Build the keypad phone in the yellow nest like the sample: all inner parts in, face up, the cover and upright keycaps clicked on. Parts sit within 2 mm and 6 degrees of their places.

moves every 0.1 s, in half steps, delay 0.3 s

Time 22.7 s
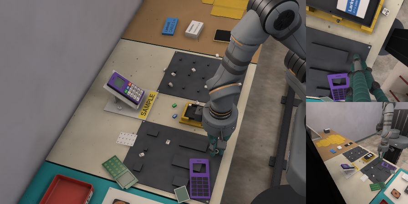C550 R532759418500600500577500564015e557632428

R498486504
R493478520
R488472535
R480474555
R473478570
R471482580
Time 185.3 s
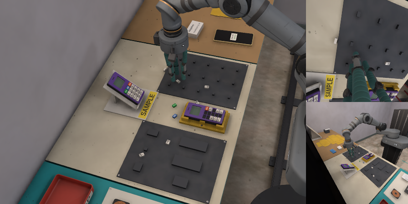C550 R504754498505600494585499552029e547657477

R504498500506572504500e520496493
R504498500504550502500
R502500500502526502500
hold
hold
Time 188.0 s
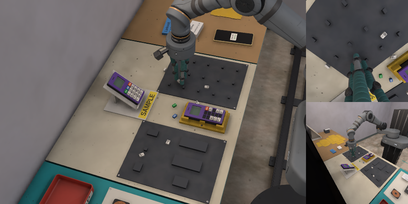C550 R508755494500600500592501461019e554653473

R549480399498562498500
R547482399498562498500
R545488399498562498500
R544494403496560498500e539484450
R540500410496554498500e531490456
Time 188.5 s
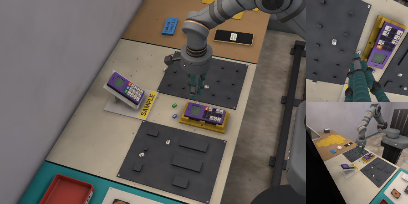C550 R519749472500600501565501424019e565641459

R530504436498538498500
R516508465498522498500
R505508486498510500500
hold
hold
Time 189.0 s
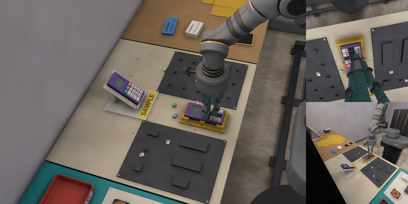C550 R530748447501600500520500402019e574636446

hold
hold
hold
R500502502498502494500
R498504502497502488500
R496508502495500484500
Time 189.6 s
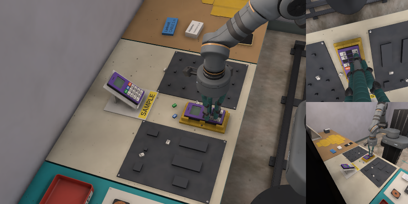C550 R530749446501600500517500402019e574636445

R496508502495500486500
R498506500497500492500
R500504500500500496500
hold
R500500500500500500510
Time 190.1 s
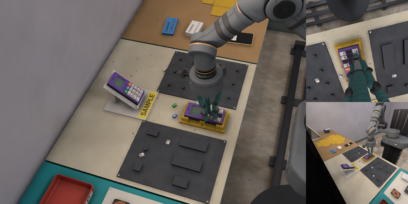C550 R529750447511599496516494401019e567639447

R500500500500500500506
hold
R500500500
hold
R500492500
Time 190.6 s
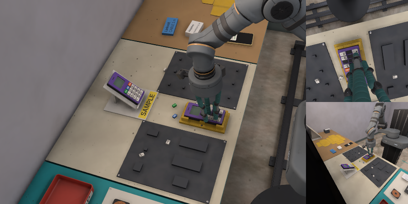C550 R530750447513599496516494401025e566640447

R500482496496500502500
R499484480481502511500
R498490464469502518500
R498498474475502514500
R499506490
R498514496
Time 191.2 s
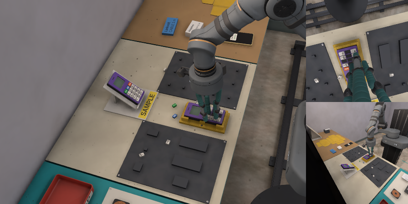C550 R529748445509599490516489402025e569638449

R500518496
R500522494
R501528492
R503528492
hold
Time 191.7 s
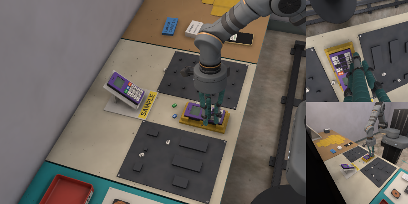C550 R529748441503598480516480403025e571638450

hold
R500508496
R500492498
R500480500
R500474502496498500500
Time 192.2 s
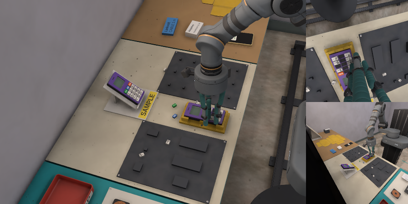C550 R529749441502598482515482403024e572638450

R496484506498486502500
R485496513502468506500
R477504521503444510500
R468504528503426514503
R464504534505416516500e477518509
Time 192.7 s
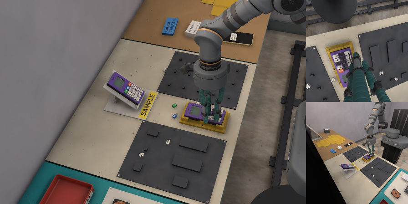C550 R529745441503598480517480404025e572636451

R462506536505412516500
R466506534505410514500
R464504534507410512500
R462504536507410512500
R462504536505410512500
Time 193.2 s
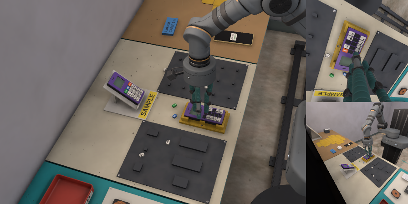C550 R521746449503599485577488437028e566640453

R464506536505408510500
R464506534507408509500
R462508534507410509500
R464510534508410507500e473524508
R464520536508412505500
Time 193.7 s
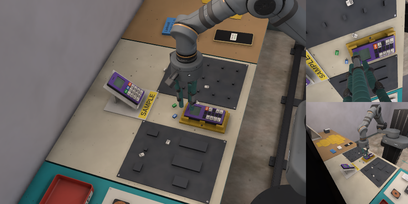C550 R511747459502600491599500516028e558642456

R466528534508416505500
R472528524506434504500
R483522517504456502500
R491512507502478500500
R498504504502494500500
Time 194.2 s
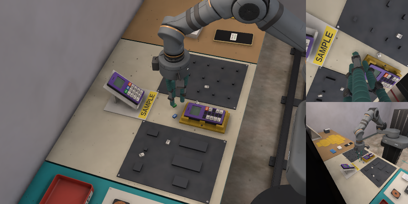C550 R501752468501600498555501583028e550648458

hold
hold
hold
hold
R500506498
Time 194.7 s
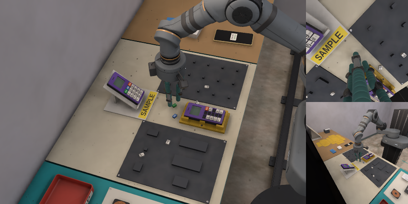C550 R498755470500600500537500593028e548650459

R502512500
R502518500
R502518500
R502514500
R500508500
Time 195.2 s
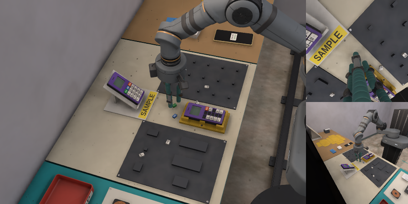C550 R499756470500600500537500593028e547651459

R500504500
R500502500500500500488
hold
hold
hold
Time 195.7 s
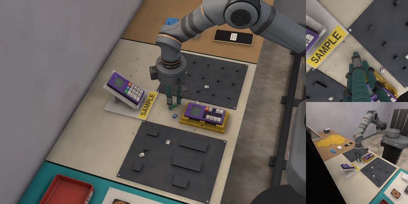C550 R499759470500600500537500593028e547653459

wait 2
R500498500
R502490498500498500500
R506480494500496500500
R521464481500486500500
R538452466500474500500
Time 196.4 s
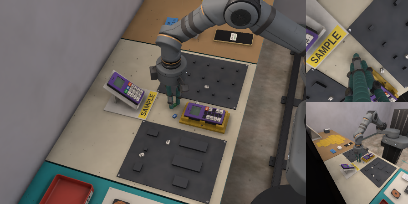C550 R499759470500600500537500593019e547653459

R557454450500462500500
R572466439498454498500
R577484433498450498500
R572498437498452498500e554476467
R553506453498464498500
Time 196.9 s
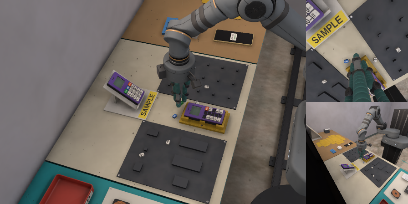C550 R507750463499600500520500598019e556643455

R532506472498478498500
R513506487
R504504496500498498500
R500500500500500498500
hold
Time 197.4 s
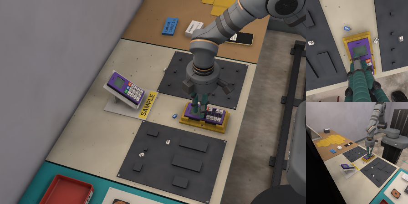C550 R523748450500600500483500599019e568637448

hold
R500504500
R502506498
R502508498500500502500
R500508498
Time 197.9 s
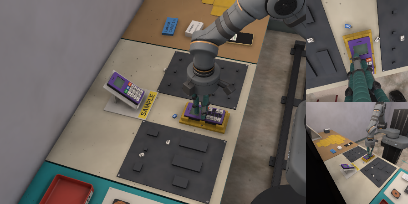C550 R523748449501600500482500598019e567637447

R500506500
R500504500
hold
R500500500500500500506
hold
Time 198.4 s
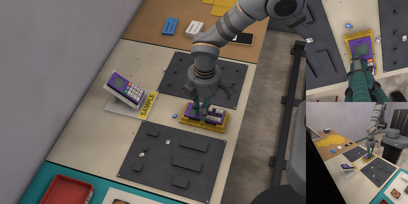C550 R523750449500600500482500598019e567637447

hold
hold
R500498500
R500492500
R502484504504500500500
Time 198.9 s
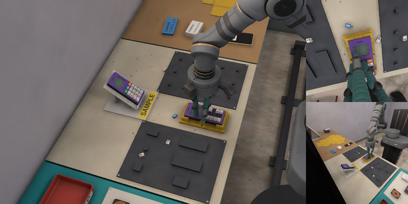C550 R523750449500600500482500598025e567637447

R505484520524500504500
R506486534540500507500
R502494524532500506500
R497506510
R498516504
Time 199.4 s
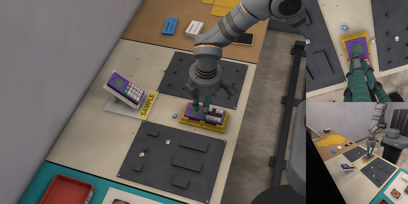C550 R524748452498599511482489598025e569636446

R500518504
R502518504
R500524506
R499524508
hold
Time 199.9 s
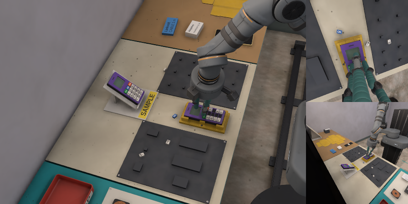C550 R524749454496598520483479596025e569636442

hold
R500506504
R502490500
R502478500
R502472500502502502500
